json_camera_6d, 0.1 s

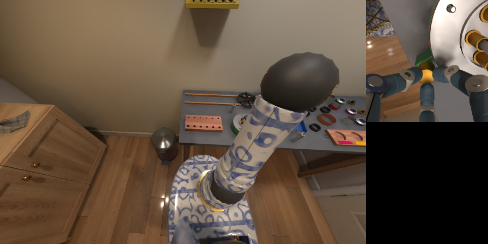R 395 73 673, 1 56 83, 81 -49 33, 14, tips 0 -15 147, 14 8 147, -12 7 146. Base. Camera 672, 0 -56 -83
{"arm": {"position": [0.395, 0.073, 0.673], "rotation": [-0.593, -0.665, 0.453, 0.805, -0.494, 0.328], "gripper": 0.014, "thumb": [0.000, -0.015, 0.147], "index": [0.014, 0.008, 0.147], "middle": [-0.012, 0.007, 0.146]}, "base": [0.000, 0.000, 0.000]}

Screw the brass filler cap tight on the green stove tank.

{"arm": {"position": [0.394, 0.075, 0.676], "rotation": [-0.121, -0.824, 0.554, 0.993, -0.102, 0.065], "gripper": 0.017, "thumb": [0.000, -0.015, 0.147], "index": [0.014, 0.009, 0.147], "middle": [-0.016, 0.009, 0.148]}, "base": [0.000, 0.000, 0.000]}
